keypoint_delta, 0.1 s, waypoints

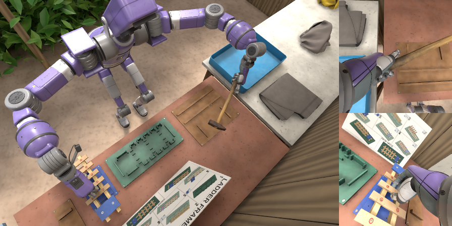R -260 889 68, 0 100 0, 69 0 -72, 13, tips 15 35 123, 24 63 125, 6 63 124, -10 43 56. L 375 862 593, -71 70 1, -63 -65 42, 0, tips 64 -97 79, 22 -38 63, 5 -41 52, -12 -41 47. Base. Camera 1770, 7 90 42, 100 -8 0

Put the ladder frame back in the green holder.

R500490500509500491491500509t502520492i499490496m500490496r500500500 L500499500500500500500500500t500502501i500499495m500497500r499500500 B500501500
